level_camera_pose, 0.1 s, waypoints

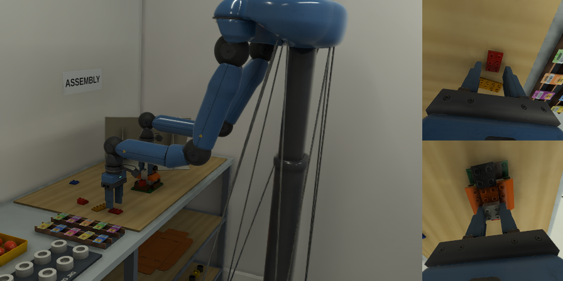R -251 598 1750, 0 100 0, 94 0 -35, 30. L -331 644 1489, 0 100 0, -40 0 -91, 45. Base. Camera 690, 1 25 97, 100 -6 0
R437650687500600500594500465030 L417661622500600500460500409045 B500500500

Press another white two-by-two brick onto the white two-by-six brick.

R437650687501600500594499465037 L417665622500600500459500409045
